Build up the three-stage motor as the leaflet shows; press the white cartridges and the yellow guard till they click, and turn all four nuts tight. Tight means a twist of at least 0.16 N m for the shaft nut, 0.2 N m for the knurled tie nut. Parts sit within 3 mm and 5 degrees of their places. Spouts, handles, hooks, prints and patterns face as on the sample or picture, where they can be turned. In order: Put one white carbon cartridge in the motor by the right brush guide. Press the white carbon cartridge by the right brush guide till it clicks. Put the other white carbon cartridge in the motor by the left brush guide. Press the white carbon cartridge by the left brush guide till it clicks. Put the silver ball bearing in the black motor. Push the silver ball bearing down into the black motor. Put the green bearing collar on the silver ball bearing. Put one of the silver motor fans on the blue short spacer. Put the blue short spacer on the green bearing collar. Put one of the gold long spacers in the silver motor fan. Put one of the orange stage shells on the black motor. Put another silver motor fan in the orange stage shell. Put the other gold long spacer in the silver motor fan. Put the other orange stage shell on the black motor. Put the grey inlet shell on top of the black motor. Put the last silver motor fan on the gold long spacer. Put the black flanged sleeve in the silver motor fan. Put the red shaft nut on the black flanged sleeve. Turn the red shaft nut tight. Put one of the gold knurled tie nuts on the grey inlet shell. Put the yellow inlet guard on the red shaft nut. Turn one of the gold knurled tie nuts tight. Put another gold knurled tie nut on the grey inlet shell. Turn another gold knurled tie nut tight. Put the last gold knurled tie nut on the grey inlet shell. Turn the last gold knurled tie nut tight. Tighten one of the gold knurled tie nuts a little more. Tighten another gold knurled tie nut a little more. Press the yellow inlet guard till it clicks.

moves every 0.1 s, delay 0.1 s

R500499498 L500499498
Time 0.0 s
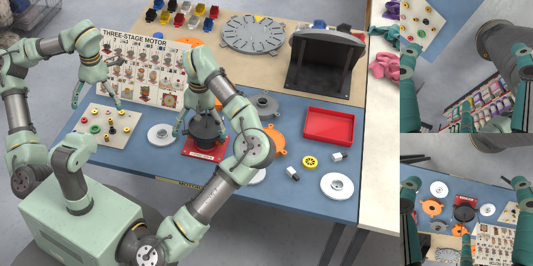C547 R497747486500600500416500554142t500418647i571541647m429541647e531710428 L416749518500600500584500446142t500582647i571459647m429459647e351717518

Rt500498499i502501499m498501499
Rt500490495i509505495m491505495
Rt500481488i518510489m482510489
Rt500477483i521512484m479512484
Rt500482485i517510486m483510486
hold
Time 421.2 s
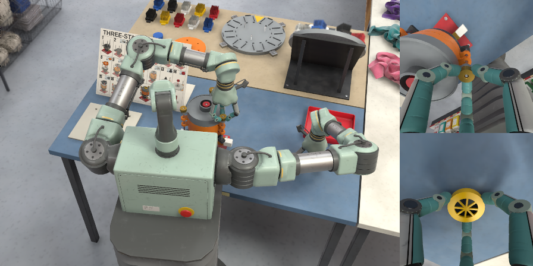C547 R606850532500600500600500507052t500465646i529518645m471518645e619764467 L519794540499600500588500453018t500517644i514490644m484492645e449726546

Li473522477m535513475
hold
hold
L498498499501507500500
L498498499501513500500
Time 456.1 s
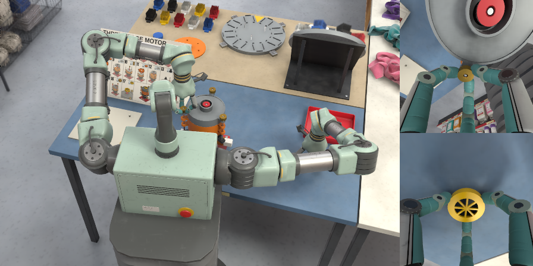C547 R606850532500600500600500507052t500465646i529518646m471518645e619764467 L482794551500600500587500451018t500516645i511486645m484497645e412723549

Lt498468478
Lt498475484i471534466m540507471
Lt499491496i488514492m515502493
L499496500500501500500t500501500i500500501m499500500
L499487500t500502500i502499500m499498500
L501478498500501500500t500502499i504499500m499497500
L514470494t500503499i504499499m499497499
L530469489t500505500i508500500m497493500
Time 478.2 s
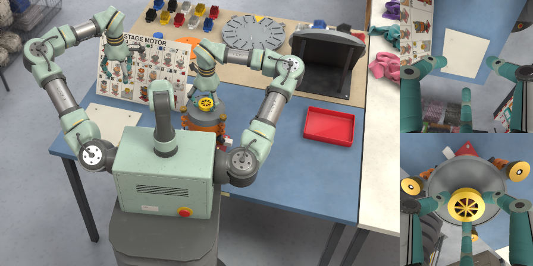C547 R503791556500600500599500510056t500463646i531519646m470519646e570735532 L423776580500600500548500412070t500543647i537479647m463478647e372718531

R500481499i501501500m498501500
R500486499i502501500m498501500
Rt500499500m498501500
Rt500498501i502501501m497501501
Ri502501501
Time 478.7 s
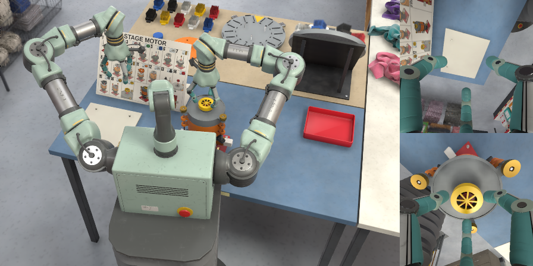C547 R503786556500600500600500510061t500461646i533520646m467520646e569732531 L423776580500600500548500412070t500543647i537479647m463478647e372718531

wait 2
Rt500509500i493495500m507495500
R501499499500499500500t500512500i490494500m511493500
R501502499t500512500i489494500m511493500
R501505500500500500500t500511500i490494500m510494500
R501509500t500511496i487492495m513492495
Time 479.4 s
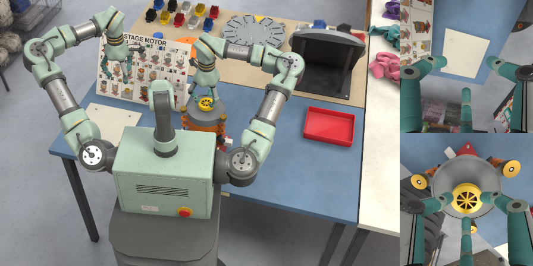C547 R503786556500600500599500510045t500470647i527516647m473515647e569732531 L423776580500600500548500412070t500543647i537479647m463478647e372718531

R501512499t500503500i497498500m503498500
R501514499t500508497i490494496m511494496
R501515498t500517492i479488488m521488487
R501520499t500518492i478487487m522487487
R503521499t500513495i487492492m514492492
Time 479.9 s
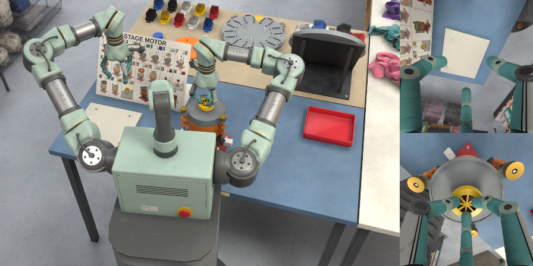C547 R503789556499600501599501510013t500483643i512507642m489507642e569735532 L423776579500600500548500412070t500543647i537479647m463478647e372718531

R504517500t500487508i514509509m486510509
R505515500t500483509i514510509
R506513500t500480510
R502501501500500500500t500480509i514510508m485511508
Rt500480508i515511508m484512508
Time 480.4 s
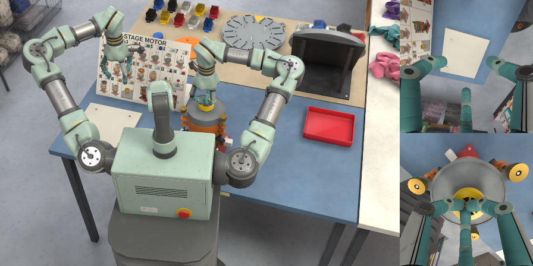C547 R502790556498600501599502510005t500486642i509503640m492503640e570736532 L423776579500600500548500412070t500543647i537479647m463478647e372718531

Rt500480506i516512508m483513508
Ri516512507m483512507
Rt500482504i516511507m484512507
R497504499t500482504i516511506m484512506
R499499498499500498500
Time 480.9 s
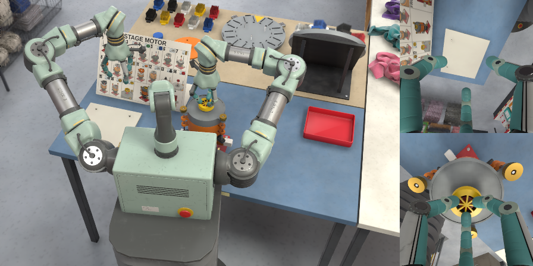C547 R503789556498600501599502510027t500476646i516511645m483511645e570735532 L423776580500600500548500412070t500543647i537479647m463478647e372718531

R500494499498501497500t500504500i516506505m485508506
R501493499t500511498i516506504m485506505
Rt500511498i511503502
Ri497497499m497500500
Rt500503500i491493497m509494497
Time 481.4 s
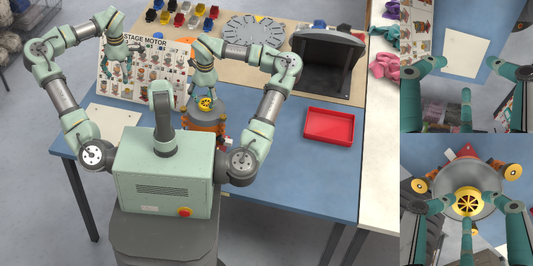C547 R502787557501600499600499509050t500474647i531519650m469519651e568732532 L423776580500600500548500412070t500543647i537479647m463478647e372718531

Ri489493497m511493496
Rm510494497
R501499499
Ri498499499
hold
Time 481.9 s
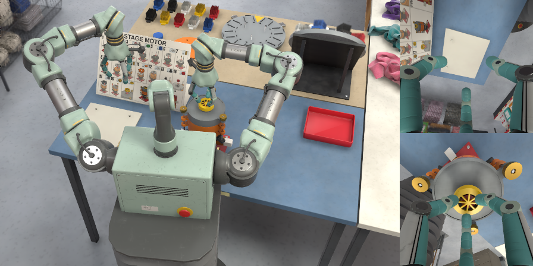C547 R502787556501600500600499509032t500477647i521512647m479513647e568732532 L423776580500600500548500412070t500543647i537479647m463478647e372718531

hold
R504490497t500495500i504502500m497502500
R510481495t500487500i511507500m489506500
R526473488t500481499i517510500m484509499
R542471482t500485500
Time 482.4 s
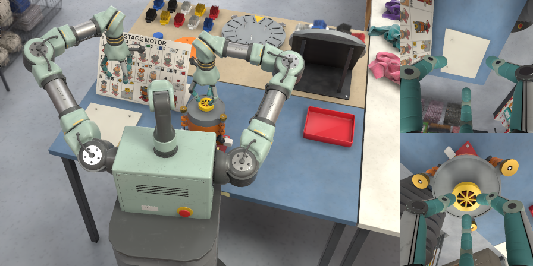C547 R504784556501600500600499509044t500469647i526515647m474515647e568731531 L423776580500600500548500412070t500543647i537479647m463478647e372718531

R555471476
R561472474t500497500m496502500
R562472473
R562472473
R560472473
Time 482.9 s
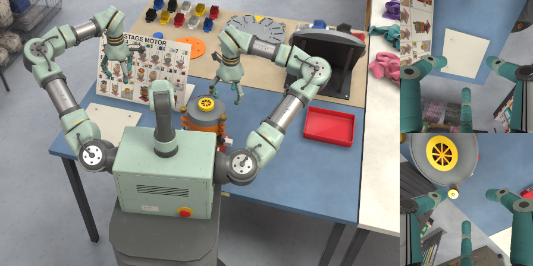C547 R526773547500600500600500509069t500457647i537521647m463521646e585725516 L423776580500600500548500412070t500543647i537479647m463478647e372718531

R558473474
R548478478
R536483483
R520490490
R509495495
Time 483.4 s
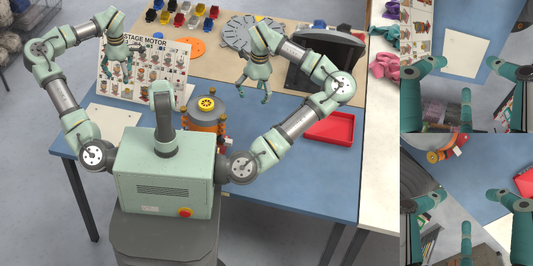C547 R546764538500600500600500509070t500457647i537521647m463521646e599723497 L423776580500600500548500412070t500543647i537479647m463478647e372718531

hold
hold
hold
hold
hold
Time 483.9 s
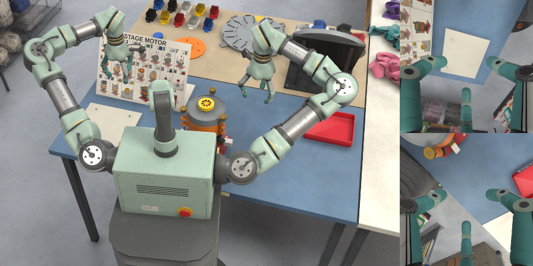C547 R548763538501600500600500509070t500457647i537521647m463521646e600723495 L423776580500600500548500412070t500543647i537479647m463478647e372718531

hold
R499499499
hold
hold
hold
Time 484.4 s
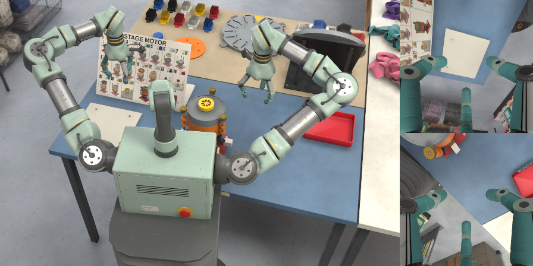C547 R548763538501600500600499509070t500457647i537521647m463521646e600723495 L423776580500600500548500412070t500543647i537479647m463478647e372718531

done
